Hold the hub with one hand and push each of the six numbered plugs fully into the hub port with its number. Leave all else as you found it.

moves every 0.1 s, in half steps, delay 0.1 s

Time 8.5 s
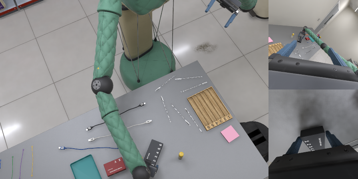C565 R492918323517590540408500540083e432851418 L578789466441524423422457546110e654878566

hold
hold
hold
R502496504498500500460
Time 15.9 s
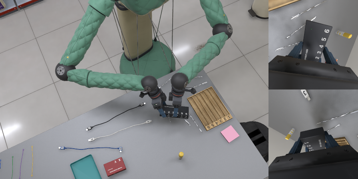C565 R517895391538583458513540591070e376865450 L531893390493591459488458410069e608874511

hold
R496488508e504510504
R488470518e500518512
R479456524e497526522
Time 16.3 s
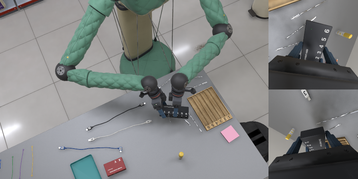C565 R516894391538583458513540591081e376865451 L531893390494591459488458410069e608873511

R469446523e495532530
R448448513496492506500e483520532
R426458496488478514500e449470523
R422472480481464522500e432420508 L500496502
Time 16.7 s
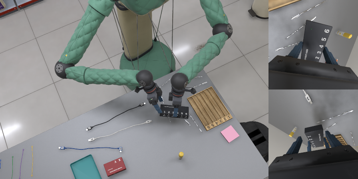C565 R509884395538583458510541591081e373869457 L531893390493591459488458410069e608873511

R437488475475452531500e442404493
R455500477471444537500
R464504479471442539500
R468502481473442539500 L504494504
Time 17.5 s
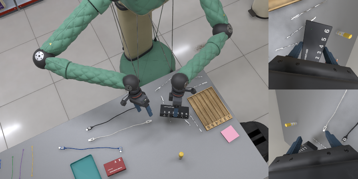C565 R488884385530583454427551545081e354835456 L531893390493591459488458410069e608873511

R474508481477440541500
R474508481477440541500
R476506483477442541500
R476508483479442542500
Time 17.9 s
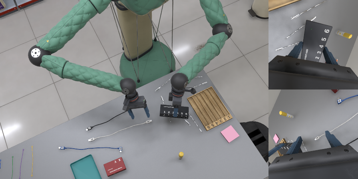C565 R482886380526583451404529498081e352826455 L531893390494591459488458410069e609873511

R476508483481442542500
R474510481481440542500
R476510481481440542500
R478510483483442542500
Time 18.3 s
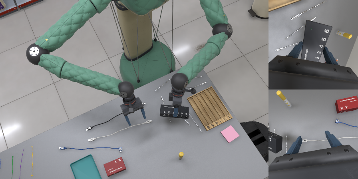C565 R477889375521584449411495454081e351822455 L531893390494591459488458410069e609873511

R476508483483440544500
R478508483483442542500
R478510481483442544500
R478512481485442544500
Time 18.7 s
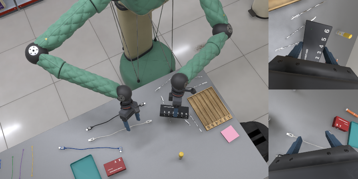C565 R472892370517583447447463424081e351819454 L531893390494591459488458410069e609873511

R478510481487442544500
R478512481487440546500
R478512481489442544500
R478512481489440546500
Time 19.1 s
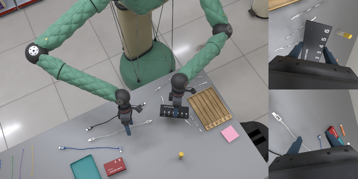C565 R467895365513583446498445416081e351819454 L531893390494591459488458410069e609873511

R478512479489440548500
R480514480491442546500
R480512478491442546500
R478514479491442548500
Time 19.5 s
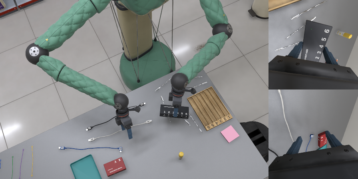C565 R462899360509583444552449432081e352819453 L531893390494591459488458410069e609873511

R478514479493444546500
R477516477495444546500
R475518473495442548500
R475522473495446546500
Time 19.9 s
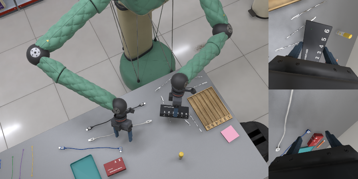C565 R457903355504582443589471466081e353821452 L531893390494591459488458410069e609873511

R479520472497456538500
R484520478499470526500
R490514482498486512500
R494510488498496504500
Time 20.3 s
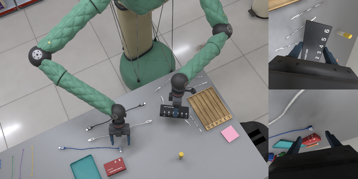C565 R452909348500581442600498498081e354823451 L531893390494591459488458410069e609873511

R498504496
hold
R500496502500500500500
hold
hold
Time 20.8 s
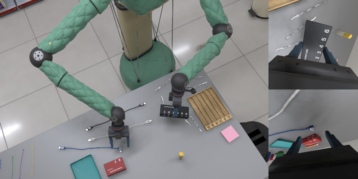C565 R451911346500581442600500500081e355824451 L531893390494591459488458410069e609873511

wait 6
R500500504500500500460
R500504506500502500460
R498510506500504500460
R498514506
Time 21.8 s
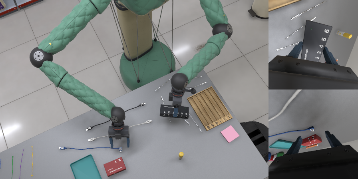C565 R451912346500581442600500499071e355825451 L531893390494591459488458410069e609873511

R500524508500502500465
R500530508
R498528506
R498518504
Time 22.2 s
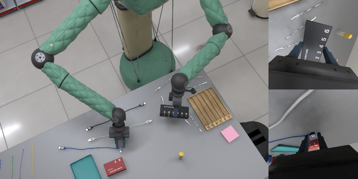C565 R451918347499581442600500498025e356828451 L531893390494591459488458410069e609873511

R500508504
hold
R500502502
hold
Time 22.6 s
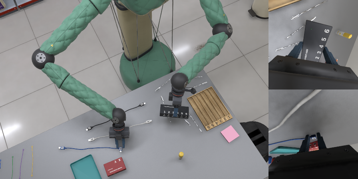C565 R451920348499581442600500498025e357829451 L531893390494591459488458410069e609873511

hold
R500502502500500500475
hold
hold
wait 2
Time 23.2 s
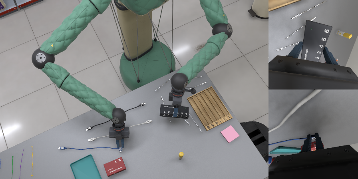C565 R451920348499581441600500498015e357829451 L531893390494591459488458410069e608873511

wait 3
R508486506 L500494502500502500500
R518468514502498502500 L502494502500506500500
R537452525504490502500 L508494500500522498500
R555448537506480502500 L516496500502542494500
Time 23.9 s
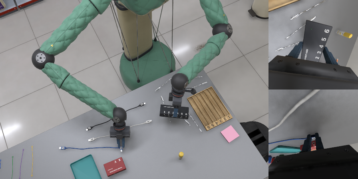C565 R453917348499582442600501499015e357828450 L531893390493591459486459410069e609873511

R563452543508474504500 L522498496504558492500
R567458544508470506500 L524502493504568490500
R565468543508468504500 L524506491504570490500
R563472541508468504500 L522508492504570490500
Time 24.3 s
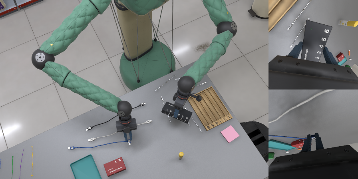C565 R465908357506585447599503516015e357827449 L535894388483593466450463422069e614867510

R561476539508468502500 L520506494504568492500
R565476541506468502500 L522506494504570492500
R567476540506468502500 L522508494504572490500
R565478541506468502500e530522479 L522508494502572490500
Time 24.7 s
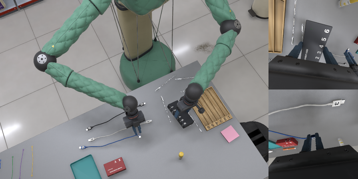C565 R479903365516588455592504540015e360829447 L540897386476595481414470458069e616858506

R569480540504468500500e530522479 L522510496504572490500
R571482542504468500500 L520510496504570490500
R573484544504466500500 L520510496504570490500e453470461
R579484542502466498500 L520510496504568490500
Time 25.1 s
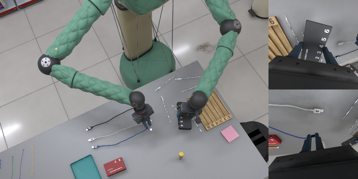C565 R494900373525589463579503561015e365832443 L544900384477597497403477508069e613850500

R591490546502468498500 L518514498504566490500
R597496546502470498500 L518512498502560490500
R591504536500478498500 L512508500502538494500
R571512522500490498500 L506500502500514498500
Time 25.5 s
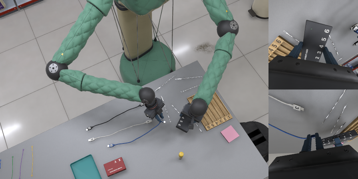C565 R513898382534590472562501578015e375840438 L548904382486599509417483553069e607845495

R548514511
R526512501 L500494504
R510506500
R502502502
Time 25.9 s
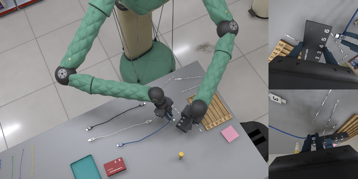C565 R524902384536589474559500581015e383847435 L549904382487599510420484558069e607844494

hold
hold
R502496502
hold
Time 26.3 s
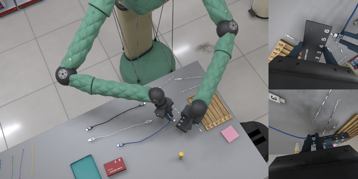C565 R525902384537589474559500581015e384847435 L549904382488599510420484558069e607844494

hold
R500496504
hold
L500496504
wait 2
R504498498500498500500
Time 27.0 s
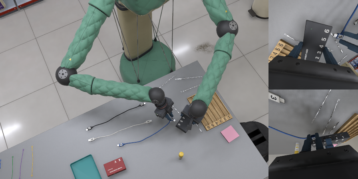C565 R525902384537589474559500581015e384847435 L549905382487599510420484558069e607844494

R506498492
R506500488498498500500
R506500486
R506498492
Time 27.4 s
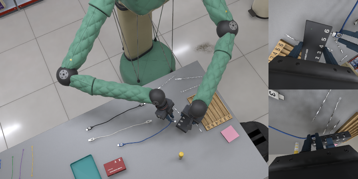C565 R526903382537589474558500582015e385848435 L549905382487599510420484558069e607844494

R506498496
R506498498
R506498498
R508498496500498498500
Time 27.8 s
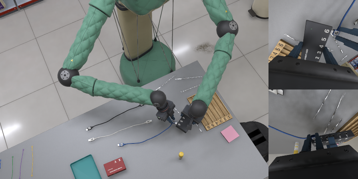C565 R527903380537589474558500582015e386848434 L549905382487599510420484558069e607844494

R508500496498496498500
R506500496498496498500
hold
hold
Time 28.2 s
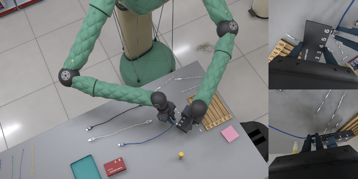C565 R528904379538589474556500583015e387849434 L549905382488599510419485557069e607844494

L496492506
hold
R508498498498500496500
R512502494496498494500
R516504488494496492500
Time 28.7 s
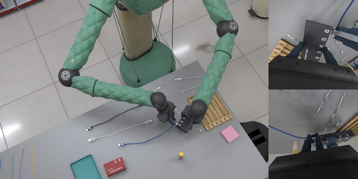C565 R528904378539588474555499583015e387849434 L550905382488599509419485556069e607844494

R518506486492496490500
R520506486492496488500
R518506488492498488500
R514504492492500490500
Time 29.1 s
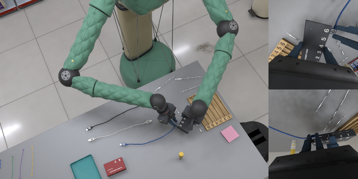C565 R530905376545585473552499585015e387850435 L551905381490599509417487555070e607844494

R512502496494500492500
R510500498496500494500
R506498500
R494492512500506504500
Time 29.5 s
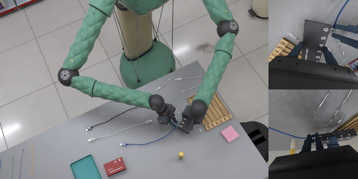C565 R531906375549582471552499585015e385851436 L551905381490599509417487554070e607844494

R483484522504510510500
R486486520504506508500
hold
hold
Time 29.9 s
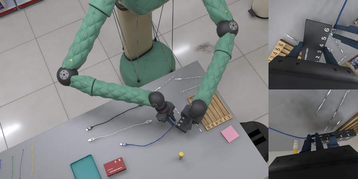C565 R528904378543585470557501582015e385849436 L549904382487599510421484558070e607844494

hold
R500496506500500500510
hold
hold
hold
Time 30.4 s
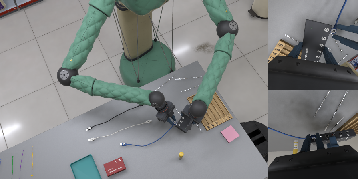C565 R528905378543585470557501582025e385849436 L549905382487599510420484558070e607844494

R498492506
R492482508
R482468510
R470450515
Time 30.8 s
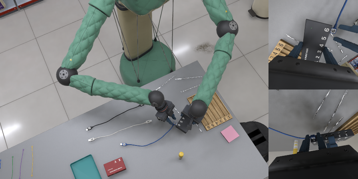C565 R527903379543585470557500582025e384848436 L549905382488599510420484558070e607844494

R448442511504504500500
R418444496512516502500
R402460482520534504500
R409480474528554503500
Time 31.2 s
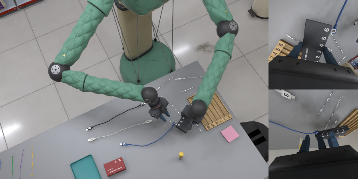C565 R516893380541586471561498579025e374839438 L549905382488599510420484558070e607844494

R425498474532566505500
R437506473532570507500
R441508473528572509500
R445510475524574509500
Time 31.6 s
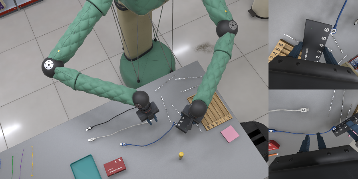C565 R498891374526594476590486542025e369833440 L549905382488599510420484558070e606844494

R445510477520574510500
R448512479516574512500
R449512477512576514500
R451514477510576516500
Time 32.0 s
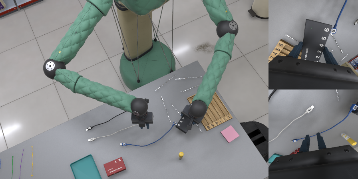C565 R486895368507598482599490486025e371835439 L549905382488599510420484558070e607844494

R451516477506578516500
R449516477502578518500
R451516477498574518500
R451518477494574520500
